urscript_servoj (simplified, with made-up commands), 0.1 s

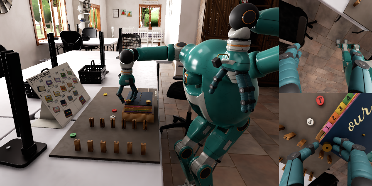R joints 101 48 -62 99 -94 98 56, 501 -77 870, 0 0 -100, -96 -28 0, 36, tips 0 -26 145, 12 28 147, -12 26 147. L joints 86 130 -42 120 -55 97 -66, 319 424 1053, 0 0 -100, 0 -100 0, 126, tips 0 75 145, 12 -74 147, -12 -74 147. Torso joints 391. Base. Camera 776 847 1275, -33 -88 -35, -94 35 1
right: servoj([1.7666, 0.8304, -1.0749, 1.7312, -1.6339, 1.7133, 0.9838])
right: rq_move(182)
right: set_thumb([0.000, -0.026, 0.145])
right: set_index([0.012, 0.028, 0.147])
right: set_middle([-0.012, 0.026, 0.147])
left: servoj([1.4952, 2.2613, -0.7261, 2.0889, -0.9637, 1.6865, -1.1539])
left: rq_move(0)
left: set_thumb([0.000, 0.075, 0.145])
left: set_index([0.012, -0.074, 0.147])
left: set_middle([-0.012, -0.074, 0.147])
set_torso([0.391])
set_base([0.000, 0.000, 0.0000])

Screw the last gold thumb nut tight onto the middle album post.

right: servoj([1.7695, 0.8293, -1.0728, 1.7373, -1.6304, 1.7170, 1.0007])
right: rq_move(185)
right: set_index([0.012, 0.026, 0.147])
set_base([0.000, 0.000, -0.0003])
